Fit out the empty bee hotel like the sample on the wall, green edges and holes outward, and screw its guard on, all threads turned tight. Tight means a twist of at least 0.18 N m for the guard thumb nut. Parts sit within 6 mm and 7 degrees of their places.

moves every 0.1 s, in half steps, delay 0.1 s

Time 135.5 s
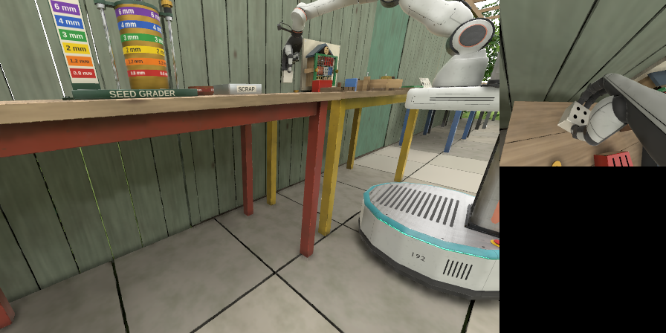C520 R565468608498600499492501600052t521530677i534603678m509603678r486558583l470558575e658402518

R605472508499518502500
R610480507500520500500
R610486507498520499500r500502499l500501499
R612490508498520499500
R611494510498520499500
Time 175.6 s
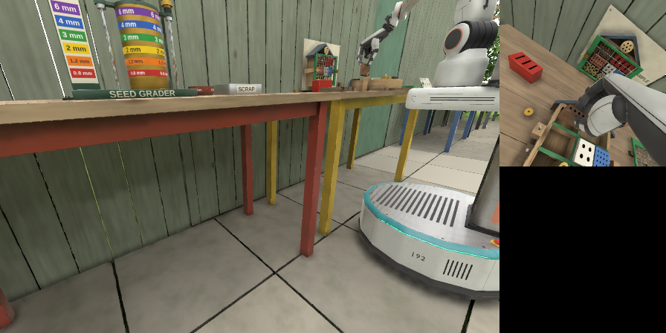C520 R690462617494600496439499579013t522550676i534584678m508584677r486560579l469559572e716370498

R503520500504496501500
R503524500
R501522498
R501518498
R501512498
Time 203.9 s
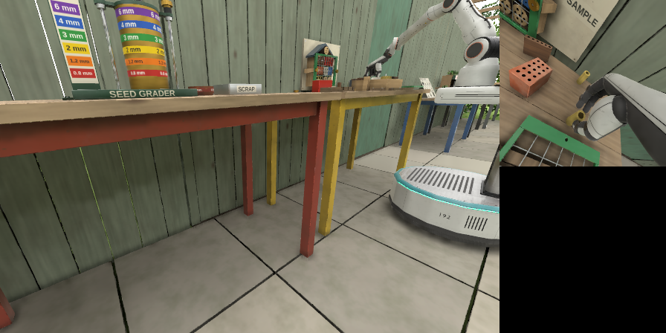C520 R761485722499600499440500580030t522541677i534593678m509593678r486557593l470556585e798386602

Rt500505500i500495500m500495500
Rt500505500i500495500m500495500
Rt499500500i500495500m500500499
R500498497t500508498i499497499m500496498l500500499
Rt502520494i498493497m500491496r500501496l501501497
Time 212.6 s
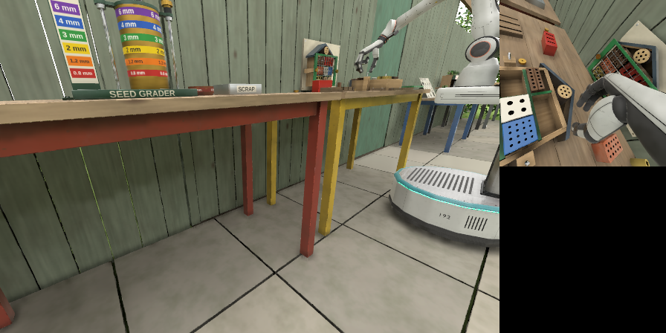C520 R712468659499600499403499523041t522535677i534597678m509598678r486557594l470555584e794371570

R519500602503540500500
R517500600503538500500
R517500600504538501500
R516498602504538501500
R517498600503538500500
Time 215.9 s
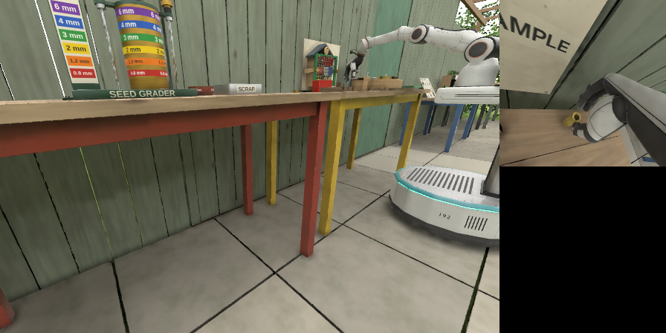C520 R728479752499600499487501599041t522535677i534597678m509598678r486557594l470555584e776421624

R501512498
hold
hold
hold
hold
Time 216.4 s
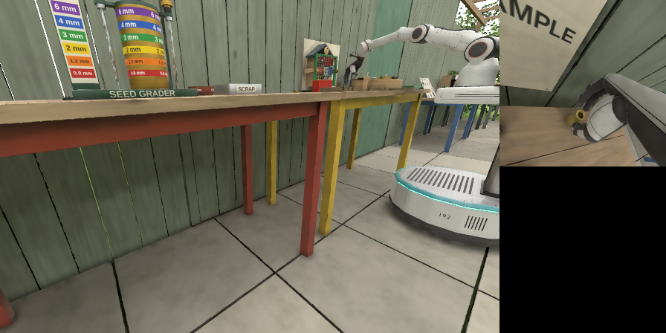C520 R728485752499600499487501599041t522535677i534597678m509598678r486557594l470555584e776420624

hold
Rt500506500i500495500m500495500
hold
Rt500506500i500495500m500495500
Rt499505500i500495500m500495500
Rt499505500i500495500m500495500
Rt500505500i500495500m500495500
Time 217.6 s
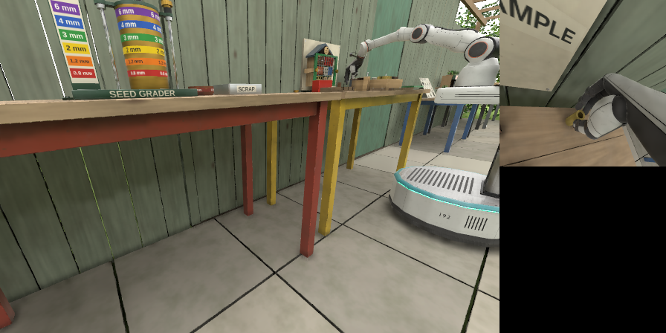C520 R728485752499600499487501599021t521544677i534586678m509586679r486557594l470555584e776420624

Rt502522493i498490497m500491496r500500496l501501496
R501482496t502522493r500500496l501501496
R500456493i498489496m500490496r500500496
R498428479t502523492i498488496m499489495r499501496l500501497
R495416455500498500500t502525492i498487496m499488495r499501496l500501497
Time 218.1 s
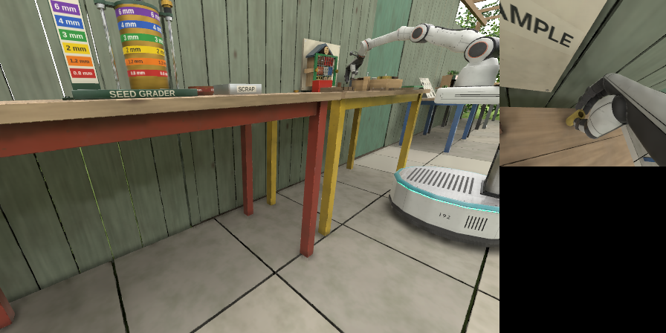C520 R728481752499600499487501599018t521547676i533586678m509586678r486557587l470557578e776419624

R490420431500496500500t503527490i498486495m499487494r500501496l500501497
R488434413500496500500t503529490i498485495r500501496l500501497
R486452402500496500500r500501497l500501497
R488466396498494499500r499502498
R486476392
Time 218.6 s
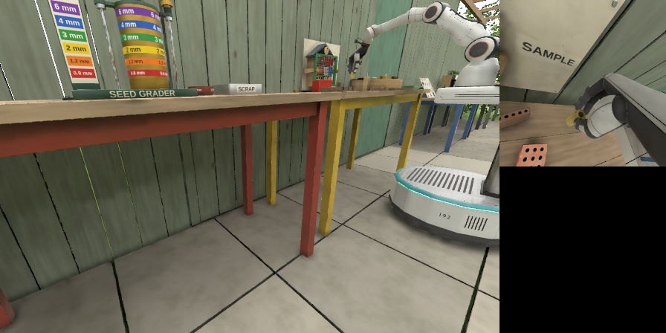C520 R725462733499600500484499599017t521548676i534586678m508586678r486559581l469559574e779395607

R486484388498494499500r499502499
R485490389498494499500
R485494386496494499500
R484496388496494499500
R485498389496494499500
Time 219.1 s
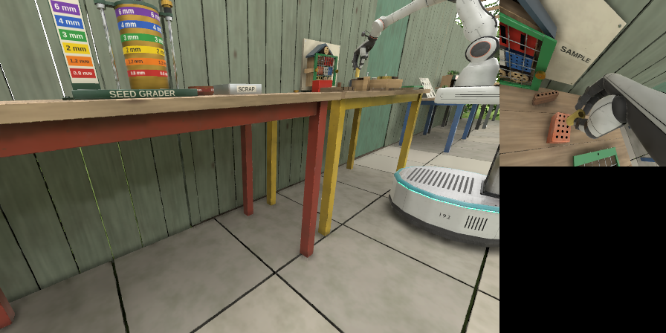C520 R721459703499600501479499598017t521548676i534586678m508586678r485561580l469559572e785377583

R485500386498494499500
R485500386498494499500
R484500388496494499500
R485498389496494499500
R487498390
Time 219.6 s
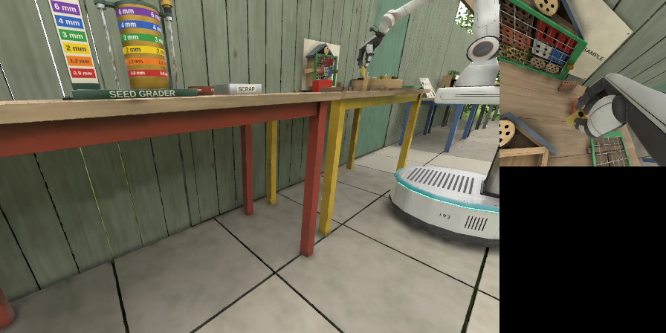C520 R717459673499600501474499597017t521548676i534586678m508586678r485561580l469559572e794370563

R484498388497494500500
R482498390496494499500
R485498389497494498500
R485498389498494499500
R485500389497494500500
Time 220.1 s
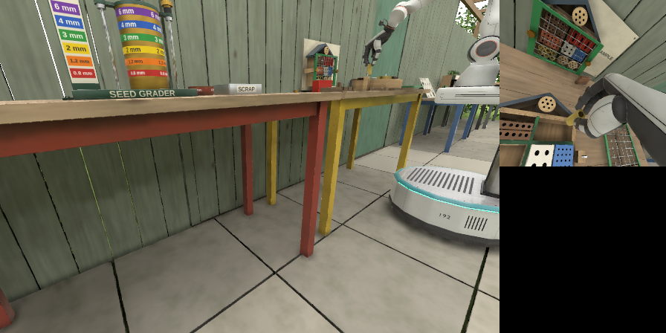C520 R713459642500600501469499595017t521548676i534586678m508586678r485561580l469559572e805368549

R482500390496494499500
R482498387496494499500
R482500390496494499500
R483504395496494499500
R485510406
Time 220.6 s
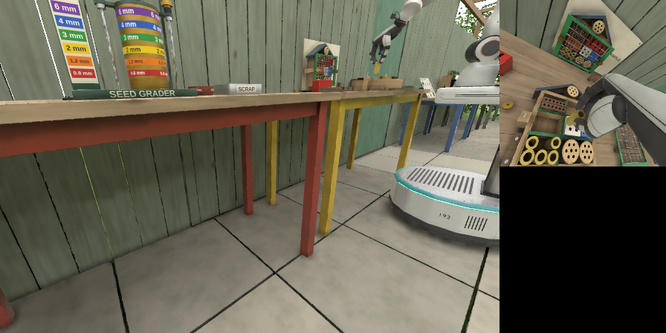C520 R709459612500600501465499594017t521548676i534586678m508586678r485561580l469559572e817369543

R489518429496496499500
R492520455
R495510482
R498502496
hold
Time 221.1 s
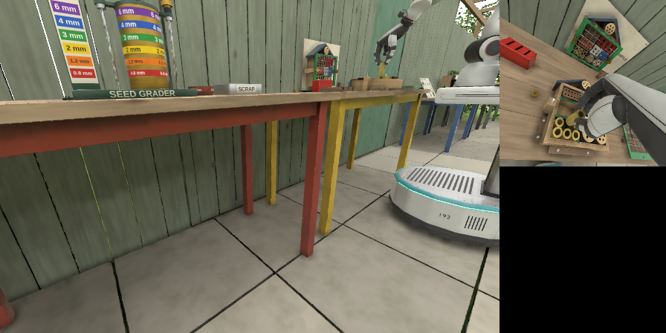C520 R706463596500600500462500593017t521548676i534586678m508586678r485561580l469559572e820369545

hold
hold
hold
R500500503
hold
hold
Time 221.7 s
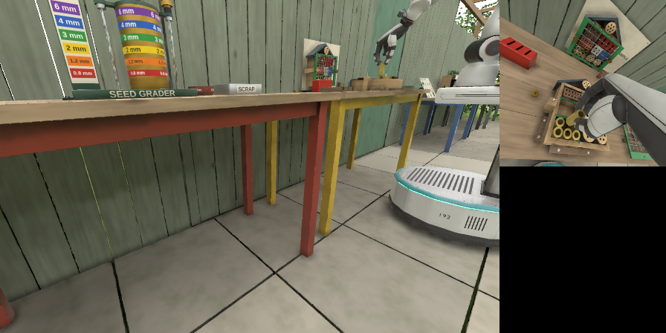C520 R706463596500600499462501593017t521548676i534586678m508586678r485561580l469559572e820369545

hold
R507502497502498504500
R510508497504498505500
R510512497
R503514500
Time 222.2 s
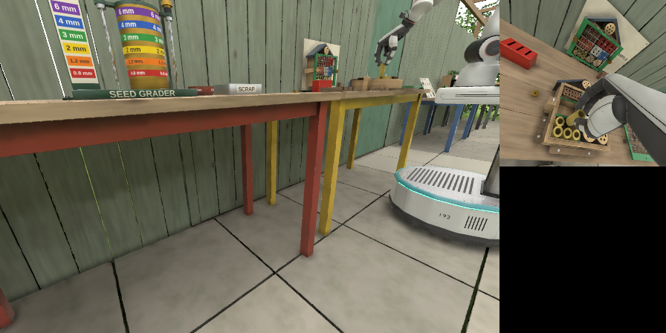C520 R707464596498600501461498592017t521548676i534586678m508586678r485561580l469559572e822369544

R504518498
R505518496
R504518498
R503518500
R502512501
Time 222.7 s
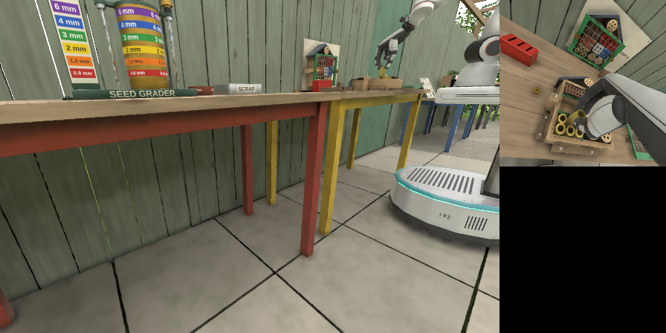C520 R708469595498600501461499592017t521548676i534586678m508586678r485561580l469559572e821369545

hold
hold
hold
R502520501
R500538503
R502540501
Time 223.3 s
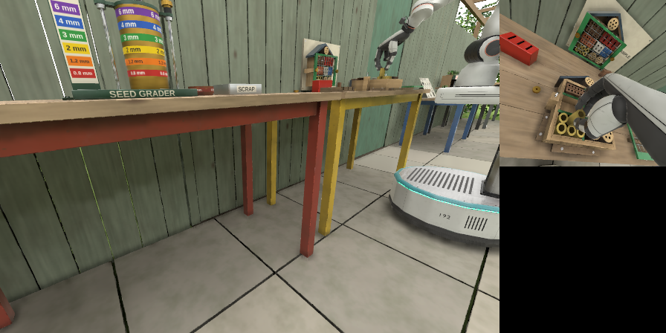C520 R708471595498600501461499592017t521548676i534586678m508586678r485561580l469559572e820369545

R502528501
R500512500
Rt502528490i497484494r500501499
hold
hold
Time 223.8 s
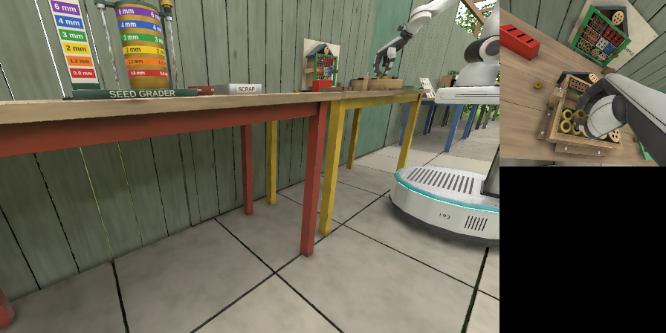C520 R708478596498600501461499592017t521548676i534586678m508586678r485561580l469559572e817368546

Rt502514496i498492498m500493497
R502498501t501500500i500501500m500499500r500499500
R502496501t501499500i500501500m500501500
R502492501t500499500i500502500m500502500
R502476504t500499500i500502500m500502500
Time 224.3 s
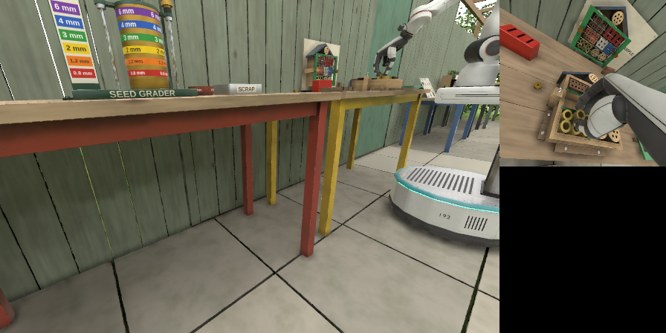C520 R708478596498600501461499592021t521545677i535587678m509587678r486560580l469559572e817368546

R504460512t500498500i500503500m500503500
R508462545500498500500t500491500i500508500m500508500r500499505l501498504
R512476577t500487500i499513500m500513500l500498504
R514488598498496499500t501484500i499516500m500516500r500496506l501497505
R514490608500496500500t501483500i499517500m500517500r500498507l501499506
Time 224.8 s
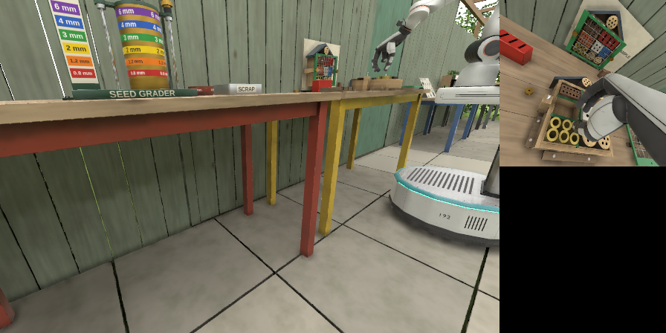C520 R709470604498600500461499592038t521537677i534596678m509596678r486559584l469557576e818369544

R515494614502496501500t500482500i500517500m500517500r500499507l501500505
R516496612503496500500t500482500i500517500m500517500r500501505l500500504
R517496615503496500500t500484500i500515500m500515500r500500503l500500502
R516498612503496500500r500500502l500500502
R516498612503496500500l501500502
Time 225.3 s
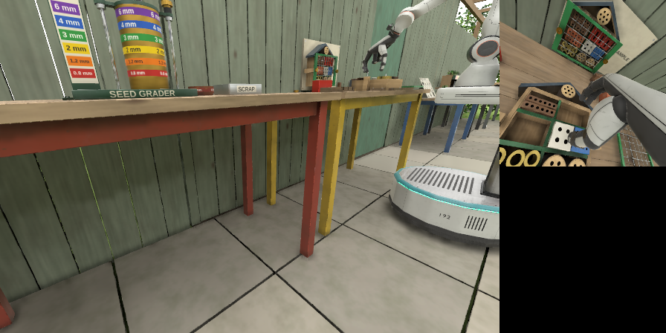C520 R712469634499600498456501590092t521510677i534623678m509623678r486557592l469556582e807368547

R515500614503496500500r500500501
R517500615504496501500
R516500612504496501500
R516498612503496500500
R515500611
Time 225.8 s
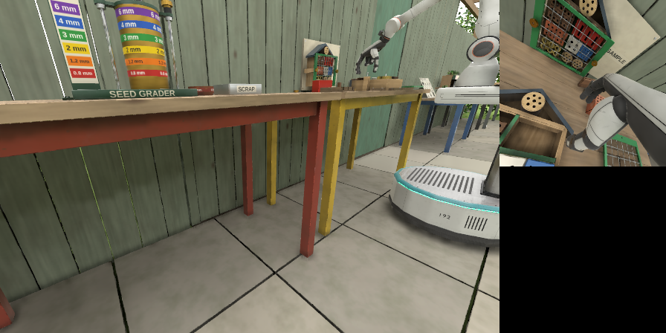C520 R716469664499600499452501588101t521505677i534627678m509628678r486557594l470556584e796369561

R515500611502498501500
R516502609502496501500
R516510602504496501500
R511522591504496501500
R508536565
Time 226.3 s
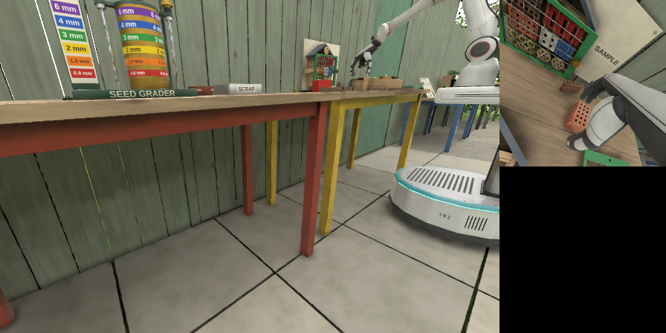C520 R720470694500600498449501586101t521505677i534627678m509628678r486557594l470556584e788376581

R506542536
R502528514
hold
hold
hold
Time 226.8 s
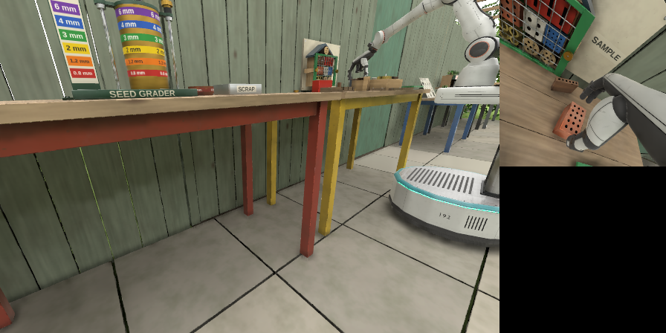C520 R721477704499600499448501585101t521505677i534627678m509628678r486557594l470556584e786381590

R501500498500500500500
hold
R501508498
R501522498
R501534498
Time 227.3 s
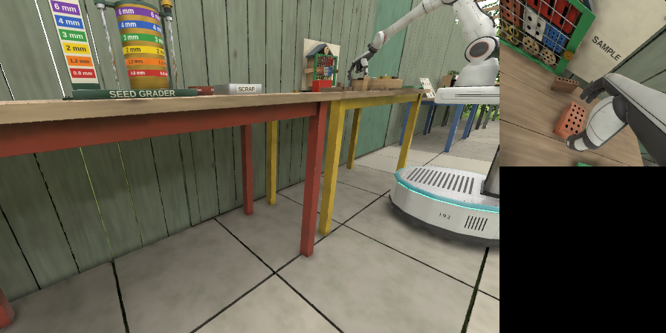C520 R721479704499600499448500585101t521505677i534627678m509628678r486557594l470556584e786381590

R501534498
R501522498500498500500
R501510498
hold
hold
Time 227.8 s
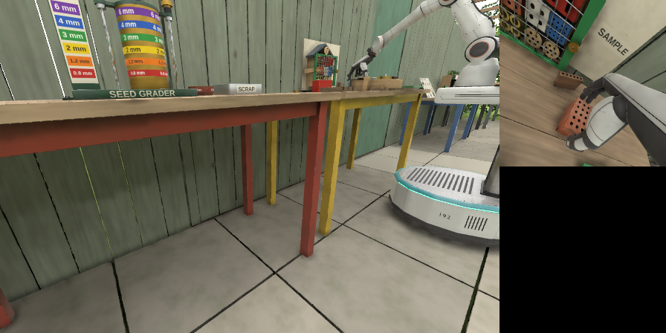C520 R721485704500600499447501585101t521505677i534627678m509628678r486557594l470556584e785382592

hold
hold
hold
R502496497
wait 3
Rt500502500i500498500m500497500
Rt500504500i500495500m500495500
Rt500504500
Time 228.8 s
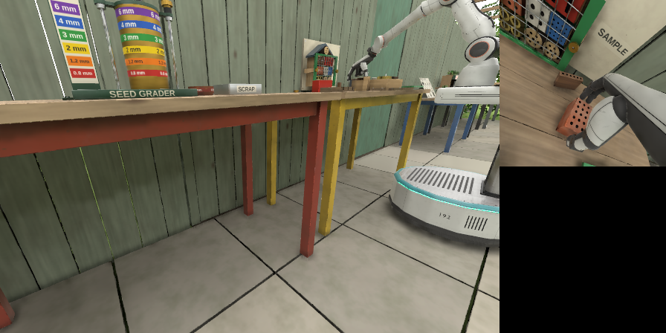C520 R721485704499600499447501585099t521506677i533626678m509626678r486557594l470556584e785382592

Rt500504500i500495500m500495500
Rt500504500i500495500m500495500
Rt500504500i500495500m500495500
Rt500504500i500501500m500500499
Rt500504500i500501500m500501500
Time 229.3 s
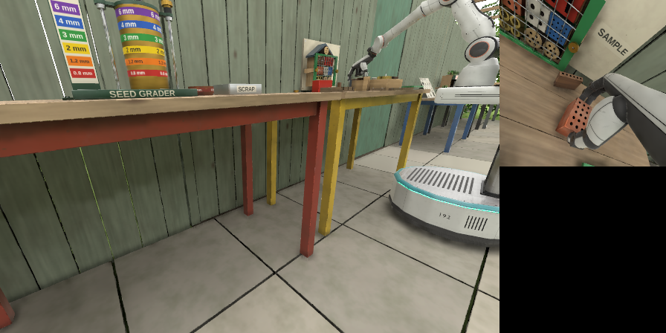C520 R721485704499600499447501585087t522511677i534620678m509620678r486557594l470556584e785382592

Ri500498500m500497500
Rt501515499i500491500m500491499r500500497l500500498
Rt501526497i499485499m500485497r500500496l501500496
Rt501530496i499485499m500485497r500500496
R501494498t502532496i499483499m500483497r500500496l501501496
R501470496500502500500r500500496l501501496
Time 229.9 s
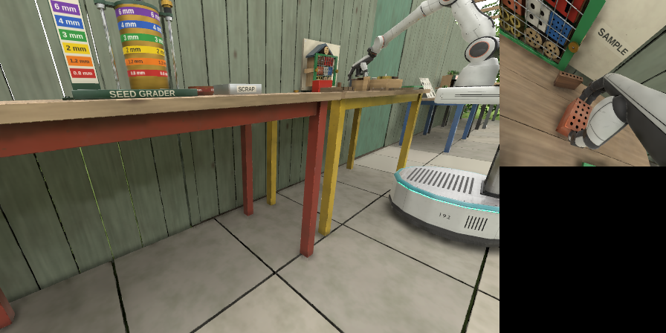C520 R721485704500600499447501585082t521515677i534618678m509619678r486557590l470556581e785382592

R499440492500504500500r500501496
R494412474502512501500r500501496l500501497
R490404451500520500500r500501496l500501497
R485418431497528500500
R483436417497536500500r499501496l500501497
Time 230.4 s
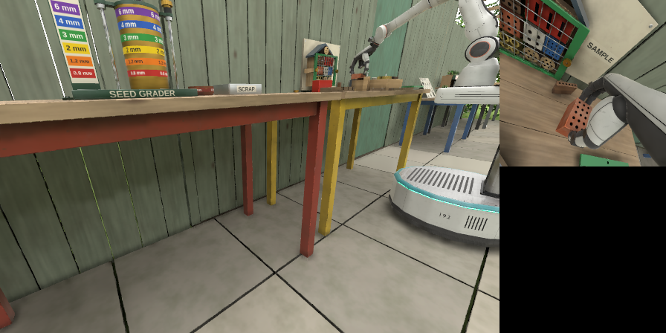C520 R720468696499600499457501590082t521515677i534618678m509618678r486558583l470558575e787377584

R480456410497538500500
R479468409497538500500
R480480410497538500500r500502499l500501499
R481486408497538500500
R481490408497536500500
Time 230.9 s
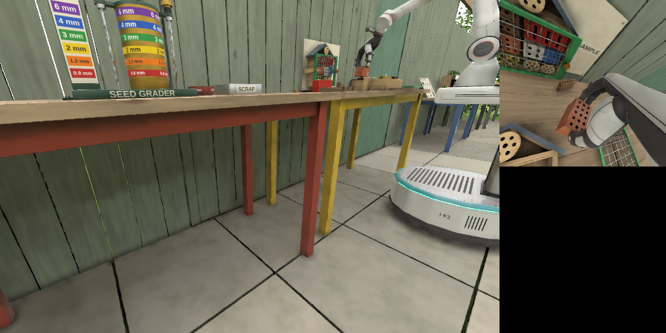C520 R714459673496600498492502600082t521515677i534618678m509618678r486559580l469559572e790371566

R480494410496536499500r499502499
R480496410496538499500
R481498408496538502500
R483496410496538502500
R483496410496538502500
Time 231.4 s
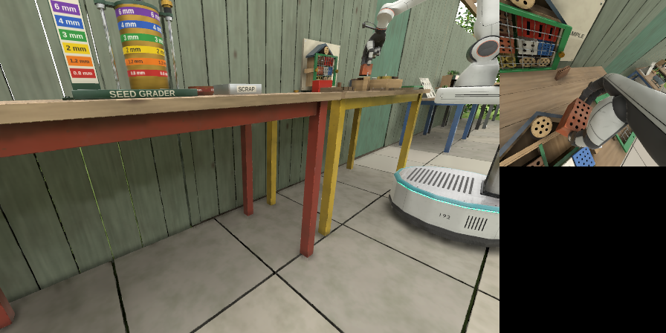C520 R709459649493600499527503596082t521515677i534618678m509618678r485561579l469560572e791369559

R480498407496538502500
R480498410496536502500
R482498411494536501500
R483498407494538501500
R483500410497538500500
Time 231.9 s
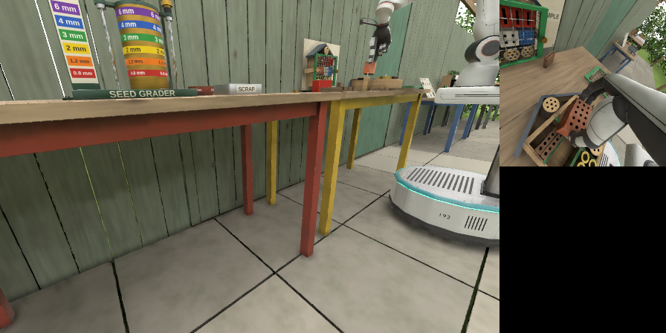C520 R704459624491600501560505580082t521515677i534618678m509618678r485561579l469560572e788370556

R483502417497534500500
R487506432496528502500
R491510450496520502500
R496506470497512500500
hold
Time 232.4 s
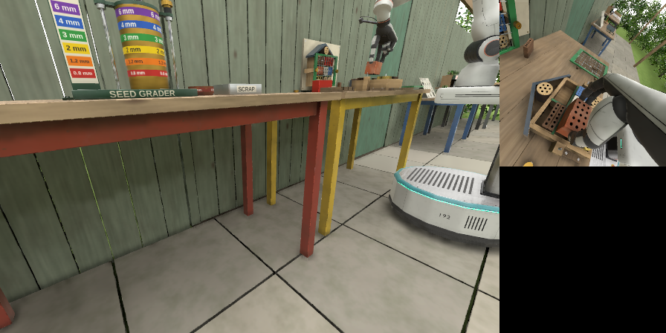C520 R700461606490599503579505562082t521515677i534618678m509618678r485561579l469560572e781371555

hold
hold
Rt503532495
hold
R503498502
hold
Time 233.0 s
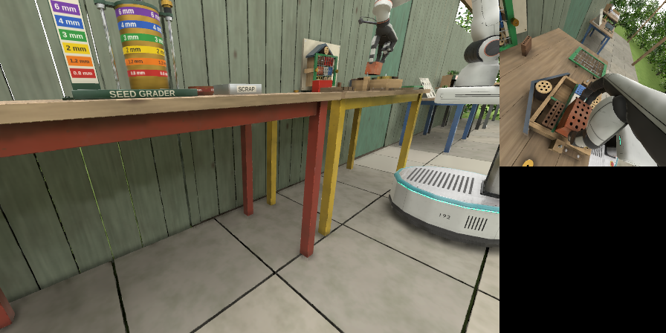C520 R699461606491600502579506561082t522515677i534618678m509618678r485561579l469560572e780372555

R504496501
hold
hold
R506506499500498503500
R510516500500496503500
R508520499
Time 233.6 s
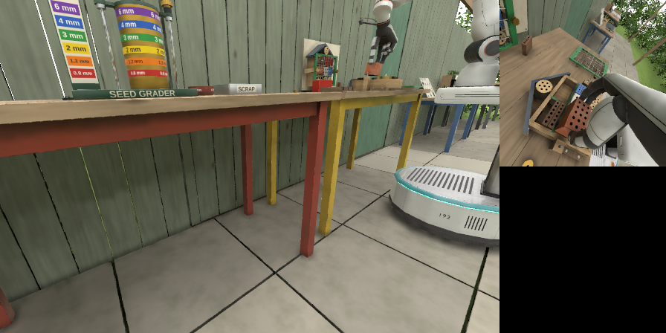C520 R700463606490599502578506562082t522515677i534618678m509618678r485561579l469560572e780372555

R506518499
R503514500
R504508501
R507502500
R510500500
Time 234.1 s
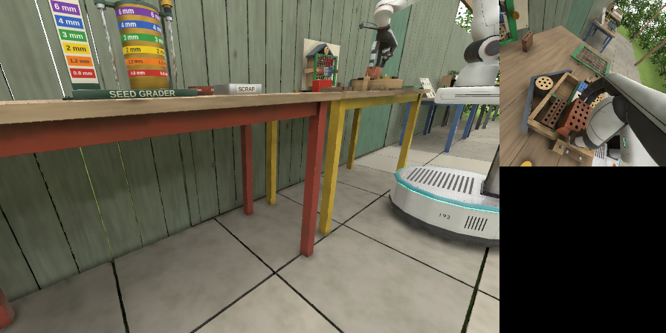C520 R701468606490599502578506562082t522515677i534618678m509618678r485561579l469560572e780372555

R504500501498500496500
R496502502497500490500
R489506505495500487500
R490508503496500488500
R496504502497500493500
